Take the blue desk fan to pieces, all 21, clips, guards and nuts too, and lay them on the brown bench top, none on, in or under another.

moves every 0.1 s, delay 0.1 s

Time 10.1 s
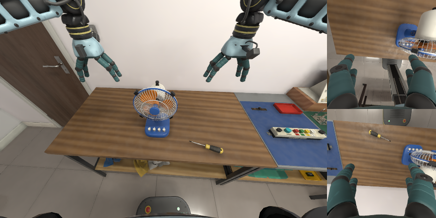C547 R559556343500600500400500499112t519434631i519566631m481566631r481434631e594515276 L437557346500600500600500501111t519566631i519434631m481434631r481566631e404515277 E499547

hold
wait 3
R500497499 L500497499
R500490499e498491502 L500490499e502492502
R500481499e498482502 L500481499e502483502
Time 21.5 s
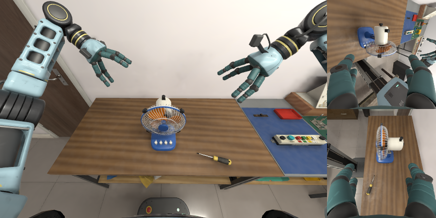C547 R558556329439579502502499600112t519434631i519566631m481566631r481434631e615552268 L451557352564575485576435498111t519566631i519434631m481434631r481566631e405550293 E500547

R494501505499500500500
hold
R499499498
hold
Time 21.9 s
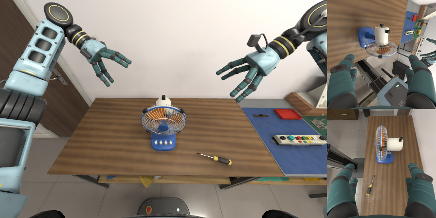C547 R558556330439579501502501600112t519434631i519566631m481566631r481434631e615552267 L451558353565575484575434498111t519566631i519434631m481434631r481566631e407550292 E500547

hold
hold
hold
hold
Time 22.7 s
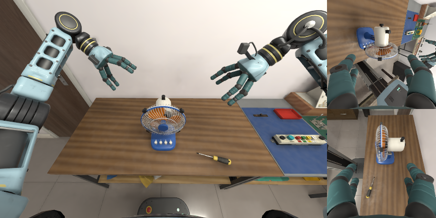C547 R552563330439579501502500600102t519441632i519559632m481559632r481441632e615554268 L458565352564575485576435498108t519563632i519438632m481438632r481562632e406554293 E500547

R448559499t500511499i500490499m500490499r500510499 L552561495t500485503i500524503m500524503r500476503
R450555499t500511500i500489500m500489500r500511500 L552561495t500502499i500497499m500497499r500503499
R464540498t500511500i500489500m500489500r500511500 L553561494t500493500i500510500m500510500r500490500
R480521498t500512500i500488500m500488500r500512500 L550557495500499499500t500511496i500482495m500482495r500518495e518525502
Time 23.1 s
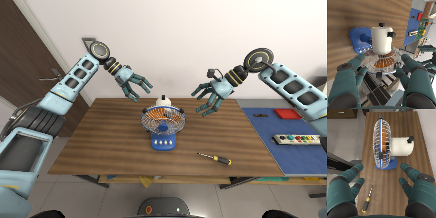C547 R535582330439579501502501600075t519455631i519547631m481547631r481453631e613561270 L475585351564575484576435498082t519552634i519454636m481454636r481546636e409565292 E500547

Rt500512500i500489500m500489500r500511500 L536541495t500510497
Rt500512500i500489500m500489500r500511500 L520522496
Rt500512500i500488500m500488500r500512500
Rt500505500i500488500m500488500r500511500
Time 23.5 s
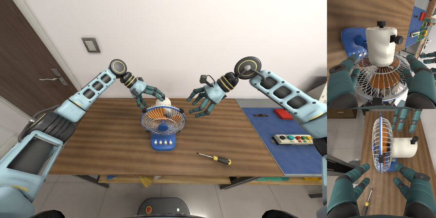C547 R532586330439579501502500600048t519470631i519534631m481534631r481466631e611563272 L486598350565574484575434499105t519561631i519440632m481440632r481560632e413572293 E500547

Rt500504500i500494500m500494500r500506500 L499500499
Ri500498499m500498499r500502499
Rt500508499i500492498m500492498r500508498
Rt500501500i500498500m500498500r500502500
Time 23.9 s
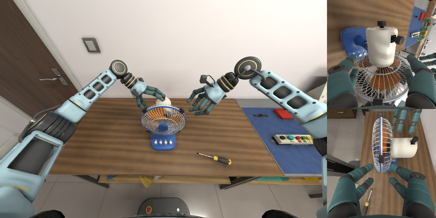C547 R532586330439579501502500600034t519475631i519526631m481526631r481474631e611563272 L486598350565574485575434499107t519562631i519438631m481438631r481562631e413572293 E500547

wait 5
R499499498
hold
hold
hold
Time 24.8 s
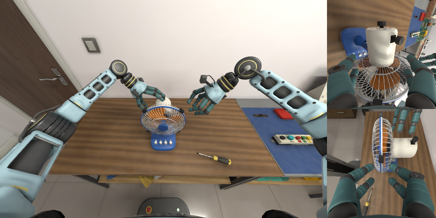C547 R532585330439579501502500600032t519476631i519524631m481524631r481476631e611563272 L486598350565574485575434499107t519562631i519438631m481438631r481562631e413572293 E500547

R493507497 L508509498
R486514497 L517519497
R482519497 L522525497
R482518498 L522524497
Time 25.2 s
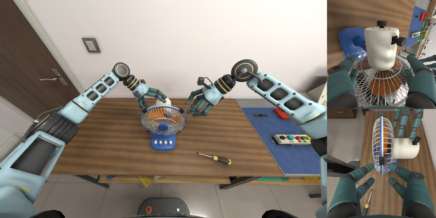C547 R529588330439579501502500600032t519476631i519524631m481524631r481476631e611564272 L489602350565574485575434499107t519562631i519438631m481438631r481562631e414573293 E500547

R486514498 L520523497
R490510499501501500500 L518521497
R494506499 L515516497
L511512497
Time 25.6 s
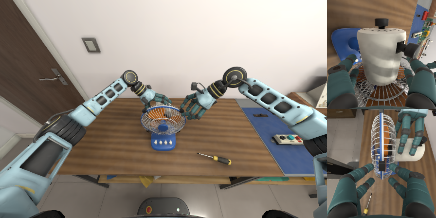C547 R525593330439579501502500600032t519476631i519524631m481524631r481476631e609566273 L496610349565574484575434499107t519562631i519438631m481438631r481562631e419577293 E500547

hold
hold
hold
hold
hold
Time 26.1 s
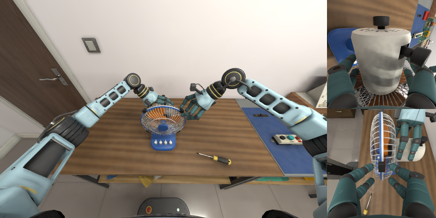C547 R525594330439579502503500600032t519476631i519524631m481524631r481476631e609566274 L498612349565574485575434499107t519562631i519438631m481438631r481562631e420578293 E500547

hold
Rt500505500i500494500m500494500r500506500 Lt500488500i500512500m500512500r500488500
hold
Rt500505500 Lt500489500i500512500m500512500r500488500
Rt500505500i500494500m500494500r500506500 Lt500494500
Rt500505500i500494500m500494500r500506500 Lt500489501i500518501m500518501r500483501
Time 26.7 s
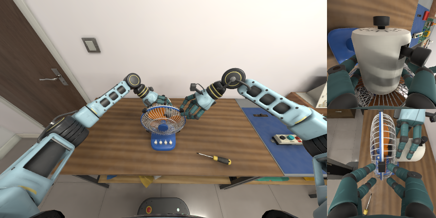C547 R525594330439579502503500600022t519481631i519519631m481519631r481481631e609566274 L498612349565574485575434499086t519551631i519448631m481448631r481551631e420578293 E500547

Rt500505500i500494500m500494500r500506500 Lt500472498i500545494m500544494r500456494
Rt500505500i500494500m500494500r500506500 Lt500456491i500566479m500565479r500436479
Rt500505500i500499500m500494500r500506500 Lt500455490i500566477m500566477r500435477
Rt500501500m500494500r500506500
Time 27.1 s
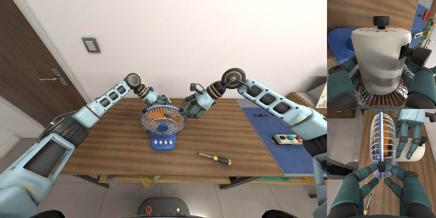C547 R525594330439579502503500600012t519486631i519514632m481513631r481487631e609566274 L498612349565574485575434499081t519548631i519450631m481450631r481548632e420578293 E500547

Rt500500499i500500499m500494500r500506500 L499500499500500500500t500457491
Rt500503499i500496499m500499500r500502500
Rt500518492i500474488m500479488r500521488 Lr500437477
Rt500531481i500457469m500462468r500538468
